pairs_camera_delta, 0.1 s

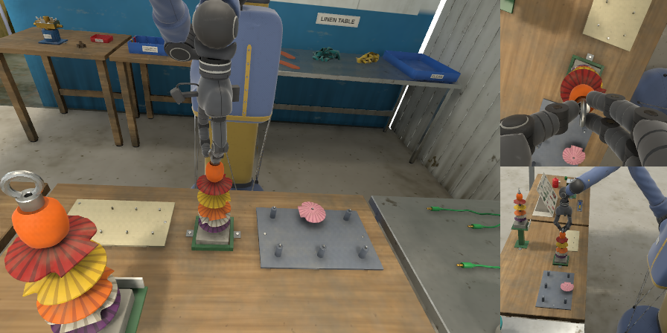R -82 -35 640, -9 80 60, -32 -59 74, 6, tips 0 -17 177, 15 12 178, -15 11 180. Base. Camera 655, 9 -80 -60

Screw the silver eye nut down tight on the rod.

position x=+0 y=+0 z=+0 rotation rx=-1.0 ry=+9.4 rz=+7.0 grip=-1 thumb thumb_x=+0 thumb_y=+1 thumb_z=-1 index index_x=+0 index_y=-4 index_z=+0 middle middle_x=+0 middle_y=-3 middle_z=-2 | base forward=+0 left=+0 turn_left=+0.0
